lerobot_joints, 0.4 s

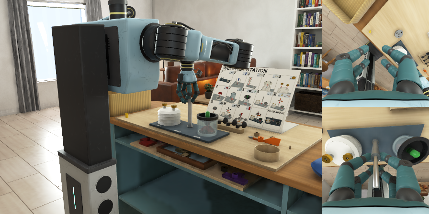R joints 79 18 -86 100 -100 93 -6, 408 6 1016, 0 0 -100, -4 -100 0, 13, tips 17 -14 130, 19 15 130, -19 4 131, -19 -5 130. L joints 99 83 -73 119 -76 112 -5, 370 356 1190, 0 0 -100, 73 -68 0, 27, tips 19 22 131, 19 -21 131, -19 -22 131, -19 22 131. Torso joints 787. Base. Camera -542 -847 1292, 66 71 -23, 73 -68 -2
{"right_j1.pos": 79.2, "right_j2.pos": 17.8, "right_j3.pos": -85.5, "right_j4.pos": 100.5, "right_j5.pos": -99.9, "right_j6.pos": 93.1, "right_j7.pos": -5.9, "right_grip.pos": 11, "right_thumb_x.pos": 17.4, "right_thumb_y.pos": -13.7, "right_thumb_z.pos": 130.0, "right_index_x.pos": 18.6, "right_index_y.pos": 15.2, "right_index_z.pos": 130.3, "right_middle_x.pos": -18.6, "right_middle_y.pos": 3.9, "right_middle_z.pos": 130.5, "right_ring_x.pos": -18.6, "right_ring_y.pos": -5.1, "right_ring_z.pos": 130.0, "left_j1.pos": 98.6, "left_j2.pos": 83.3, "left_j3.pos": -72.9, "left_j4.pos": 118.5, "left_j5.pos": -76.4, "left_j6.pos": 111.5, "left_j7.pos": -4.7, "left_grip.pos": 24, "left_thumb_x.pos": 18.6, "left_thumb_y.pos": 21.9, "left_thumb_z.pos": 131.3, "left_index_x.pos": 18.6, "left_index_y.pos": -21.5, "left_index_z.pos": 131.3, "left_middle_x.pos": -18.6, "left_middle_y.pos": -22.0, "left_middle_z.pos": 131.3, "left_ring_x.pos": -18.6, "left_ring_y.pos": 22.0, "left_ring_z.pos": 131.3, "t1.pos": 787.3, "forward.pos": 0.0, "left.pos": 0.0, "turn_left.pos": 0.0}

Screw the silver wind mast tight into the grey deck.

{"right_j1.pos": 79.5, "right_j2.pos": 18.2, "right_j3.pos": -85.8, "right_j4.pos": 100.8, "right_j5.pos": -99.5, "right_j6.pos": 92.8, "right_j7.pos": -13.2, "right_grip.pos": 0, "right_thumb_x.pos": 18.2, "right_thumb_y.pos": 14.6, "right_thumb_z.pos": 113.0, "right_index_x.pos": 18.6, "right_index_y.pos": -26.7, "right_index_z.pos": 100.3, "right_middle_x.pos": -18.6, "right_middle_y.pos": -35.8, "right_middle_z.pos": 94.4, "right_ring_x.pos": -18.6, "right_ring_y.pos": 33.5, "right_ring_z.pos": 96.2, "left_j1.pos": 98.6, "left_j2.pos": 83.3, "left_j3.pos": -72.9, "left_j4.pos": 118.6, "left_j5.pos": -76.4, "left_j6.pos": 111.5, "left_j7.pos": -4.7, "left_grip.pos": 25, "left_thumb_x.pos": 18.6, "left_thumb_y.pos": 22.1, "left_thumb_z.pos": 131.4, "left_index_x.pos": 18.6, "left_index_y.pos": -21.8, "left_index_z.pos": 131.4, "left_middle_x.pos": -18.6, "left_middle_y.pos": -22.4, "left_middle_z.pos": 131.4, "left_ring_x.pos": -18.6, "left_ring_y.pos": 22.4, "left_ring_z.pos": 131.4, "t1.pos": 787.4, "forward.pos": 0.1, "left.pos": 0.0, "turn_left.pos": 0.0}
